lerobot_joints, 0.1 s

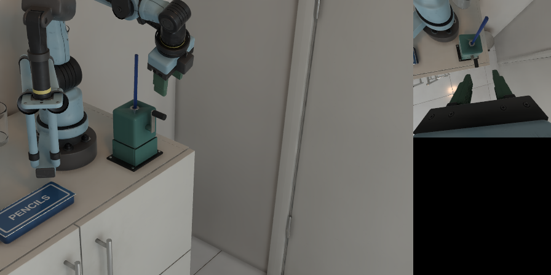R joints 44 -5 95 22 110 1, 238 -124 251, 1 49 -87, 66 65 37, 46. Camera 93 -1453 905, 15 85 -51, 99 -15 4
{"j1.pos": 44.1, "j2.pos": -4.6, "j3.pos": 95.0, "j4.pos": 22.2, "j5.pos": 109.5, "j6.pos": 1.5, "grip.pos": 49}

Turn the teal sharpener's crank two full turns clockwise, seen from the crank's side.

{"j1.pos": 44.1, "j2.pos": -4.4, "j3.pos": 94.5, "j4.pos": 22.2, "j5.pos": 109.6, "j6.pos": 1.5, "grip.pos": 49}
